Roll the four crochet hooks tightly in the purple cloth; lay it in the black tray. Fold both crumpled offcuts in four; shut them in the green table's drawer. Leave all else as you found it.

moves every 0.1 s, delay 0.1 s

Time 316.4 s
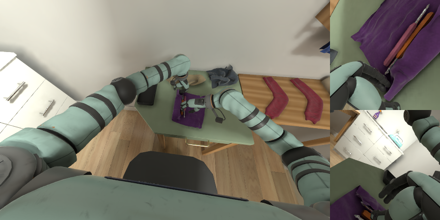C562 R527622318473596507407472523024t512521605i518558605m503558605e609593258 L517632359455588517412453510030t513482604i518440605m504439605e463571309

L494494497
L494494497
L495494497
L496495498
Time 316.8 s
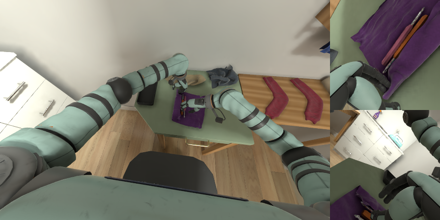C562 R527622318473596507407472523024t512521605i518558605m503558605e609593258 L516630358455588517412453510030t513482604i518440605m504439605e459572310

hold
hold
hold
R494500505499499497500 L501492500500500498500
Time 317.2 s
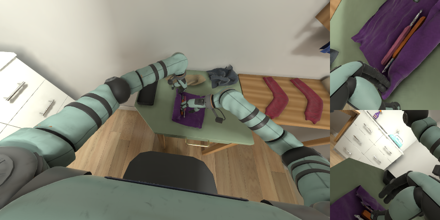C562 R527622318473596507407472523024t512521605i518558605m503558605e609593258 L515630358455588517412453510030t513482604i518440605m504439605e458571310

R489503512499497494500t500499500e486499522 L502485501499500496500
R486504515499497493500e483498525 L501483502499501495500
R486504515499497493500e483496525 L501484503499501495500
R487503515499497492500e482494525 L501487505499500495500
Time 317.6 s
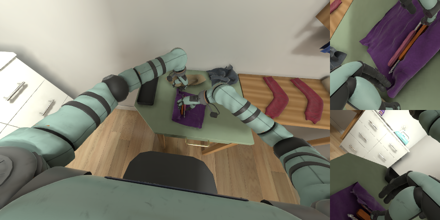C562 R522624323481598504404481520024t512521605i518558605m503558605e604592265 L516624359460590517410458511030t513482604i518440605m504439605e456570311

R487503514499497492500 L500491506498500494500
R488503514499497493500 L500492508497501493500
R488504515499498493500 L499492508497501493500
R487504514499498493500 L500492508498500494500
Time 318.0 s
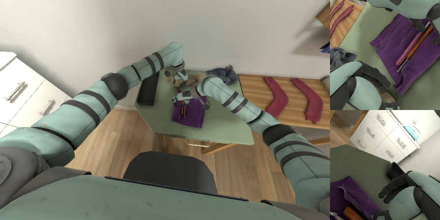C562 R518626330492600501402492515025t512521605i518558605m503558605e596590275 L517621362469594513406467513030t513482604i518440605m504439605e456568312

R488503513499497493500 L500493508498500494500
R492501508 L500495504
L499497500
hold
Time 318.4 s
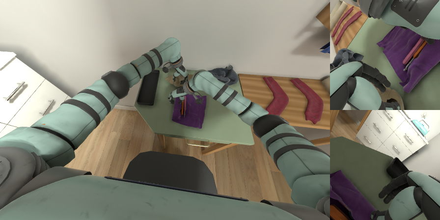C562 R514628334500600500401500512025t512521605i518558605m503558605e589587282 L517619365476596511404474514030t513482604i518440605m504439605e458567312

L499498498500500500500
hold
hold
R498503500
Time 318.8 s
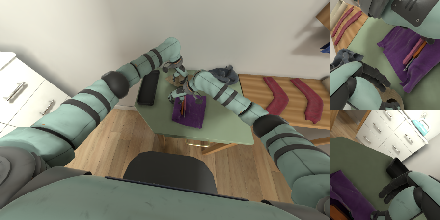C562 R514628334499600500401499512025t512521605i518558605m503558605e589587282 L517619365476596511404474514030t513482604i518440605m504439605e458567312

R497507501500499499500
R497508502
R497507502500499500500
R498506501
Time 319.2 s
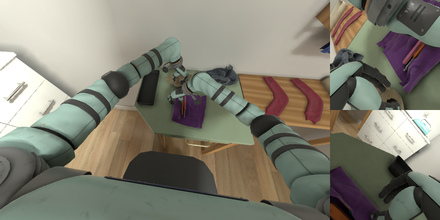C562 R513631335500600500401500511025t512521605i518558605m503558605e587587283 L517619365476596511404474514030t513482604i518440605m504439605e458567312

R499504500
R499503499
R499502499
R499501499
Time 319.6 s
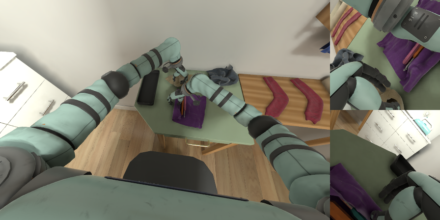C562 R512634336500600500401500511025t512521605i518558605m503558605e585588282 L517619365476596511404474514030t513482604i518440605m504439605e458567312

R499501499
R499502499
R500502499
R500503499t501499500
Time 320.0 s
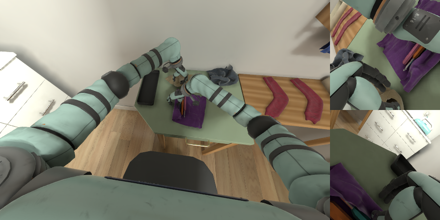C562 R512634336500600500401500511024t512521604i518558605m503558605e585589283 L517619365476596511404474514030t513482604i518440605m504439605e458567312

hold
Rt501498501
hold
Rt501497501
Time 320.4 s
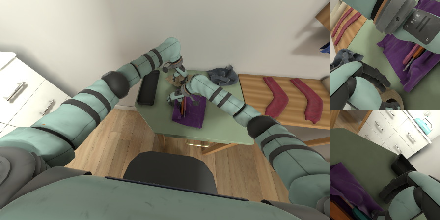C562 R512635336500600500401500511023t512522604i518558605m503558605e585589283 L517619365476596511404474514030t513482604i518440605m504439605e458567312

hold
Rt501496501
hold
hold
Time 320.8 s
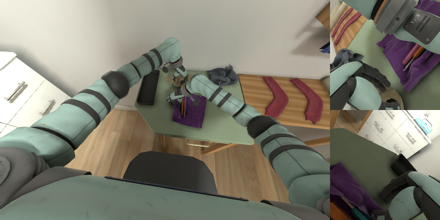C562 R512635336500600500401500511023t513522604i518558605m503558605e585589283 L517619365476596511404474514030t513482604i518440605m504439605e458567312

R500503499t501496501
R500502499
R500501499500500499500t501496501
R499500499500500498500t501496501
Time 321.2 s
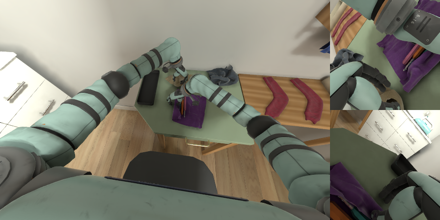C562 R512635336501600500401501511024t513521604i518558605m503558605e585589283 L517619365476596511404474514030t513482604i518440605m504439605e458567312

R499500499500500498500
R499499499500500498500
R499499498
R498500498500500499500t500498500
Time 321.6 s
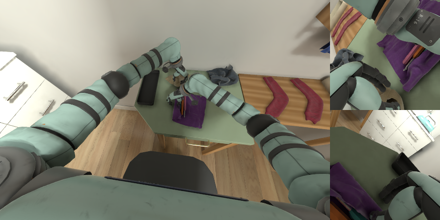C562 R512634336504600500401504511026t513519605i518558605m503558605e584588284 L517619365476596511404474514030t513482604i518440605m504439605e458567312

R498500499500500498500
hold
R499500499500500498500t500501500
R498500499
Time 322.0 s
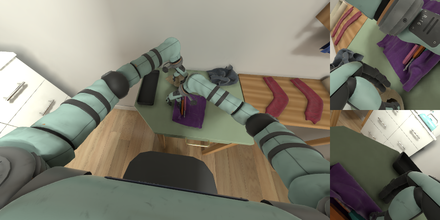C562 R511635336506600500401506511028t513517605i518558605m503558605e583588284 L517619365476596511404474514030t513482604i518440605m504439605e458567312

R498500500499500499500t499502500
R498500499499500499500
R499500499500500499500t499503499
R499500499t500503499
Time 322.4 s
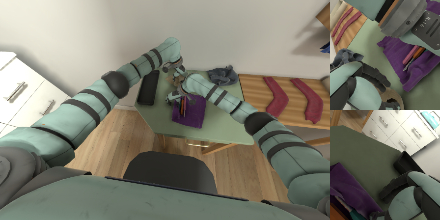C562 R511635336508600499401508511027t512518605i518558605m503558605e582587285 L517619365476596511404474514030t513482604i518440605m504439605e458567312

Rt500503499
Rt500503500
hold
hold
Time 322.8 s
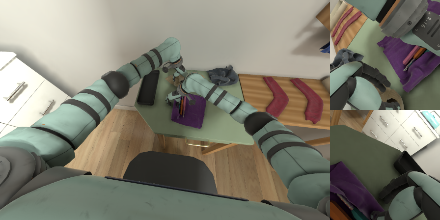C562 R511635336509600499401509511025t512520604i518558605m503558605e582587285 L517619365476596511404474514030t513482604i518440605m504439605e458567312

hold
hold
Rt500501500i500495500m500495500
R500500499t501500500i500494500
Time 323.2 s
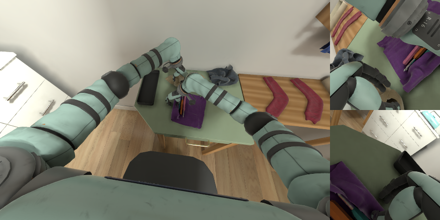C562 R511635336509600499401509511024t512521604i518557605m503558605e582587285 L517619365476596511404474514030t513482604i518440605m504439605e458567312

R500500499500500499500i500494500m500494500
Ri500494500m500494500
Ri500494500m500494500
R500500499i500494500m500494500
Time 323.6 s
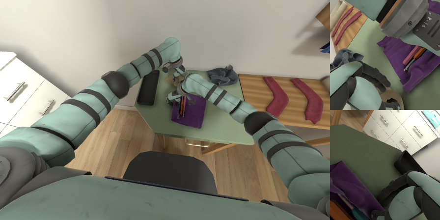C562 R511635336510600499401510511017t513521604i518550606m503550606e582587286 L517619365476596511404474514030t513482604i518440605m504439605e458567312

Ri500493499m500494499
R500500499500500499500i500493499m500494499
Ri500493499m500494500
R500500499t500501500i500494499m500495500
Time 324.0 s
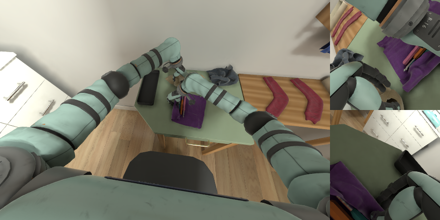C562 R511635336511599499401511511013t513519605i518544606m503544605e582587286 L517619365476596511404474514030t513482604i518440605m504439605e458567312

Rt500504500
R501500499500500499500t500510498i499495498m501498498
Rt501515497i498493497m501497497
Rt501516497i498492497m501496498
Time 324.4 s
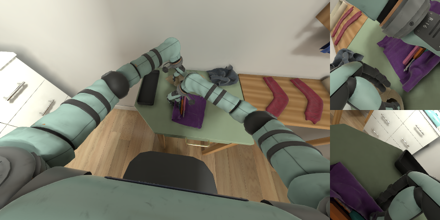C562 R511635336511599499401512511011t513518605i518542605m503542606e581586286 L517619365476596511404474514030t513482604i518440605m504439605e458567312

R500500499t501517497m500495498
Rt501515497
Rt501511498i500493498m500496498
Rt501512498
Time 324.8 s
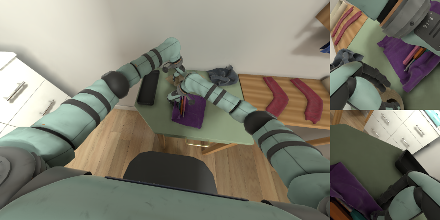C562 R511635336512599499401512511010t512520605i517542606m503542606e581586286 L517619365476596511404474514030t513482604i518440605m504439605e458567312

hold
hold
hold
R500499499i499494498
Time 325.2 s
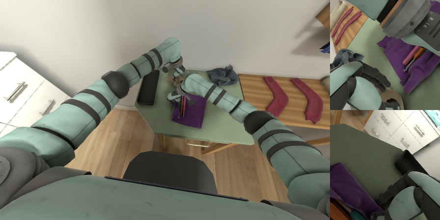C562 R511635336512599499401512511010t512519605i518541605m503542606e581586286 L517619365476596511404474514030t513482604i518440605m504439605e458567312

R500497499
R500496499
R500495499m501496498
R501494499
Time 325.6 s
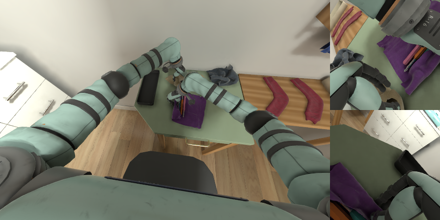C562 R511635336512599499401512511010t512519605i518541605m503542606e582586286 L517619365476596511404474514030t513482604i518440605m504439605e458567312

R502494499500500501500
R502494499
R502494499
R504495499
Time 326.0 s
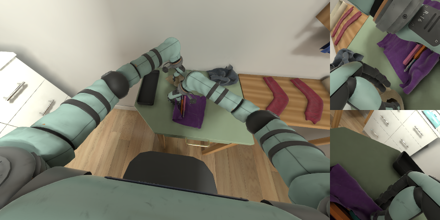C562 R512633336511599499401511511010t512519605i518541605m504542606e583585286 L517619365476596511404474514030t513482604i518440605m504439605e458567312

R505496498500500501500
R505496498
R505495498
R505496498
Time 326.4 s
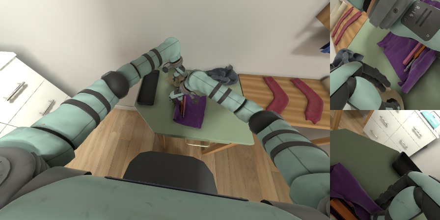C562 R514631335510600499401510511010t512519605i518541605m504542606e585585285 L517619365476596511404474514030t513482604i518440605m504439605e458567312

R505498498
R505498499500500501500
R505498499
R506498498
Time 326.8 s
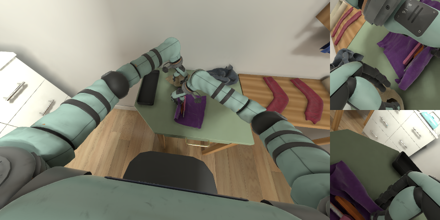C562 R516631335509600499401509511010t512519605i518541605m504542606e587585285 L517619365476596511404474514030t513482604i518440605m504439605e458567312

R505498498500501500500
R503498498
hold
hold
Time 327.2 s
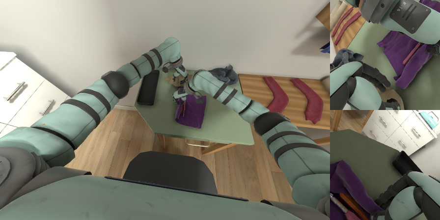C562 R518631335509600499401509512010t512519605i518541605m504542606e589585284 L517619365476596511404474514030t513482604i518440605m504439605e458567312

hold
hold
R503499499
R506499499501500501500
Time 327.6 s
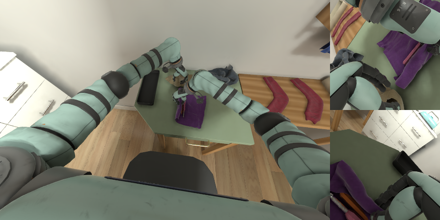C562 R518631335509600499401509512010t512519605i518541605m504542606e589585284 L517619365476596511404474514030t513482604i518440605m504439605e458567312

R507498498
R507498498500500501500
R505500498
R502502499
